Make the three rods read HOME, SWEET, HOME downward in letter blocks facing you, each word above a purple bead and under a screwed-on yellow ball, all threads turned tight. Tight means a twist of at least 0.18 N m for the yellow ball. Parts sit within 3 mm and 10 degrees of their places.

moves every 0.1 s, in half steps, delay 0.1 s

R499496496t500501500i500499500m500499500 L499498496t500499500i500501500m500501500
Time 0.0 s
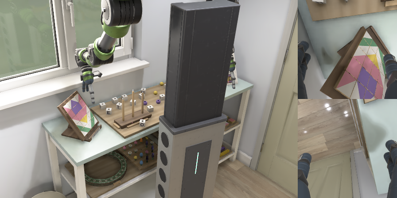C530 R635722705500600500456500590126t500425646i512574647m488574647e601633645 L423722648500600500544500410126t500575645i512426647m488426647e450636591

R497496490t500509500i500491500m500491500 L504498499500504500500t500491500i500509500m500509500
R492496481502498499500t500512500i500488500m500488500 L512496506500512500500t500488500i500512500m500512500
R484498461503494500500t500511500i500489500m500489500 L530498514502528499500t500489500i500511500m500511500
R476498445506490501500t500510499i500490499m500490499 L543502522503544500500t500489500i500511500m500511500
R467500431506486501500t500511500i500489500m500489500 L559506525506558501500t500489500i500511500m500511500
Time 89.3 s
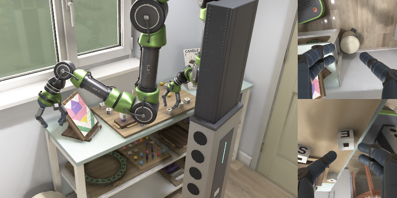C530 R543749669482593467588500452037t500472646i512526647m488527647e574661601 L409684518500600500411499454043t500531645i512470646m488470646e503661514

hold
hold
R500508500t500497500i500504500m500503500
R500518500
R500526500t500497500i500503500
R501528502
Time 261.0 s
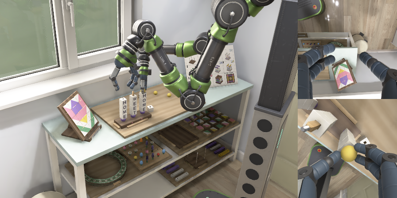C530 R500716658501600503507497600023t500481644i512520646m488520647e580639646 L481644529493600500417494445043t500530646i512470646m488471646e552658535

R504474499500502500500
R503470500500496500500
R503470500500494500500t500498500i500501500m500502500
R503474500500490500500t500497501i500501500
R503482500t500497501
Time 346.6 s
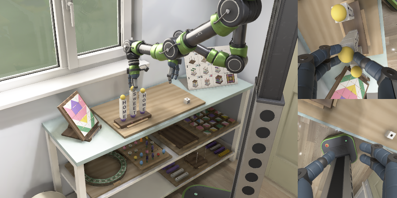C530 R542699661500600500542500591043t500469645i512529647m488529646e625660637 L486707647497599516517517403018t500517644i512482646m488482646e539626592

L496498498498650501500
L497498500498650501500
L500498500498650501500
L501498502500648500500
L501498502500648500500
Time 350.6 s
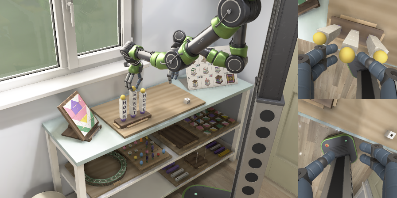C530 R542699661500600500542500591043t500469645i512529647m488529646e625660637 L486708649491599487559516579034t500526646i512475646m488475646e541635582

L499498498501352502500
L497498497501352502500
L496498498501360502500
L499500498501400502500
hold
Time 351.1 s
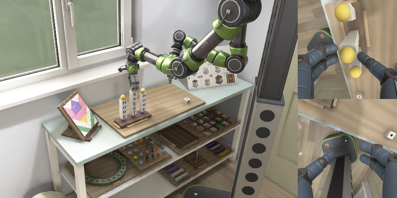C530 R542699661500600500542500591043t500469645i512529647m488529646e625660637 L486707648507599485457517589034t500526646i512475646m488475646e547642577

L503500500501484502500
hold
hold
L502498496500504500500t500496500i500503500m500504500
L503498495502510499500t500495500i500504500m500505500
L503498495502528499500t500495500
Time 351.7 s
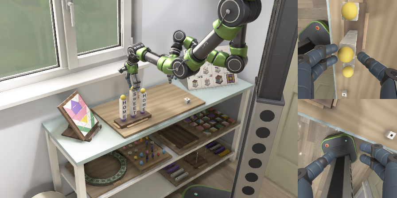C530 R542699661500600500542500591043t500469645i512529647m488529646e625660637 L485708649508599487446515583033t500526646i512475646m488476646e548643577

L505498496500548500500t500495500i500504500m500505500
L506498498500586500500i500504500
L507498499500618500500t500499500i500504500
L509498498500640500500t500491496i500505498m500506498
L507498497500648500500t500482492i500511496m500512495
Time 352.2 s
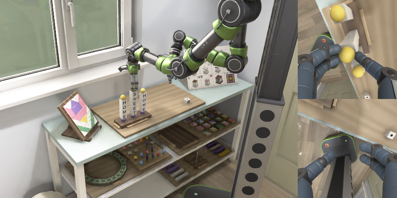C530 R542699661500600500542500591043t500469645i512529647m488529646e625660637 L486708648502599484487516598022t500520646i512481646m488482647e547642577

L506498495502648499500t500479491i500513495m500514495
L505496496502650499500t500481492m500513495
L503496495502650499500t500480492i500514495m500514495
L502496493502650499500t500481492
L504496492499648498500
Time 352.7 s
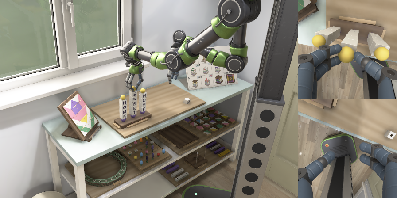C530 R542699661500600500542500591043t500469645i512529647m488529646e625660637 L487708648486599491582516555019t500518644i512482645m488483646e540635583

L504496492499648498500
L502496493499650498500
L501496492500650497500
L499496493499650498500
L499496493500648500500
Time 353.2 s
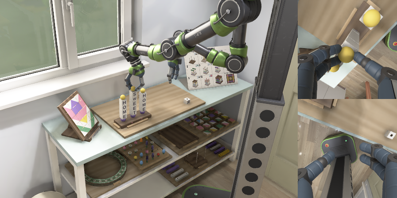C530 R542699661500600500542500591043t500469645i512529647m488529646e625660637 L487708648486599508586516451019t500518644i512482645m488483646e536625591

L498496494500648500500
L498496494500650500500
L497496497498650501500t500482493i500513496
L497496497498650501500
L499496498498650501500
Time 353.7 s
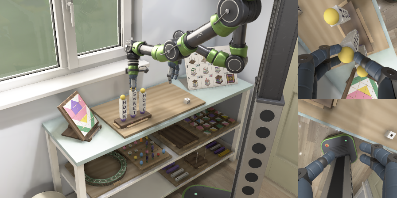C530 R542699661500600500542500591043t500469645i512529647m488529646e625660637 L486708647501599517495517402019t500518644i512482645m488483646e540628591

L499496498498650501500t500483493
L498496501498650501500i500512496m500513496
L498496501501650502500m500512496
L501496502501648502500t500484494i500511496
L501498502501648502500
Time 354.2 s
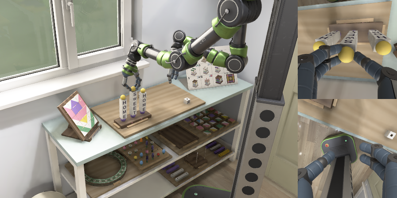C530 R542699661500600500542500591043t500469645i512529647m488529646e625660637 L485708648515599506409516462019t500518645i512482646m488483646e547637584

L504496502501648502500t500485494
L503498503501642502500m500511496
L501496502501600502500i500510496
L500496500501552502500
L500496497501516502500t500490497i500507498m500507498
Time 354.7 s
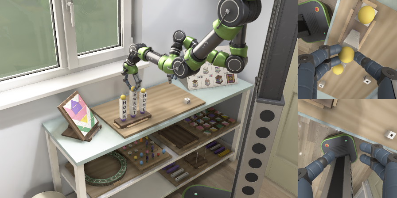C530 R542699661500600500542500591043t500469645i512529647m488529646e625660637 L486708648513599490421516559019t500518645i512482646m488483646e549642578

hold
hold
L502496496500496500500t500492497i500505498m500506498
L502498496500490500500t500497499i500502499m500502499
L502498496500472500500t500501500i500499500m500499500
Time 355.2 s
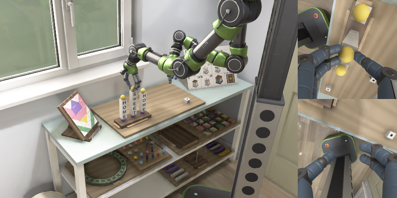C530 R542699661500600500542500591043t500469645i512529647m488529646e625660637 L486708648512599490425516564020t500519645i512481646m488482646e549643578

L501498494500452500500t500502500i500498500m500498500
L501498494500416500500t500503500i500497500m500497500
L501498492500384500500t500504500i500495500m500496500
L502498493500360500500i500497500
L501498492500352500500t500503500
